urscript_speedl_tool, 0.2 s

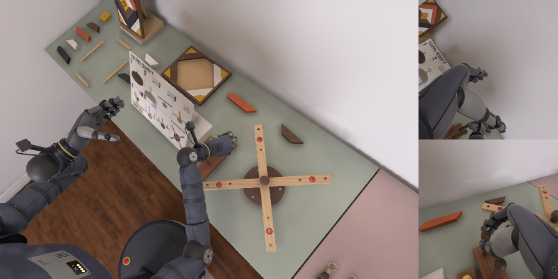R -87 876 351, 5 82 57, 100 -7 2, 14, tips 15 31 124, 25 59 126, 6 61 125, -10 40 62, -21 39 56. L -345 523 280, 99 9 13, 13 -3 -99, 96, tips 15 12 123, 21 -106 124, 4 -106 125, -13 -107 122, -28 -104 102. Base. Camera 1014, -16 92 36, 99 17 0

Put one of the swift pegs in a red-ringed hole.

speedl(in_tool([0.000, 0.000, 0.000, 0.00, 0.00, 0.00]), a=5) # right
rq_move(255) # right
set_thumb([0.000, 0.000, 0.000]) # right
set_index([0.000, 0.000, 0.000]) # right
set_middle([0.000, 0.000, 0.000]) # right
set_ring([0.000, 0.000, -0.007]) # right
set_little([0.000, 0.000, 0.000]) # right
speedl(in_tool([0.000, 0.000, 0.000, 0.00, 0.00, 0.00]), a=5) # left
rq_move(0) # left
set_thumb([0.000, 0.000, 0.000]) # left
set_index([0.000, 0.000, 0.000]) # left
set_middle([0.000, 0.000, 0.000]) # left
set_ring([0.000, 0.000, 0.000]) # left
set_little([0.000, 0.000, 0.000]) # left
set_base([0.000, 0.000, 0.00])
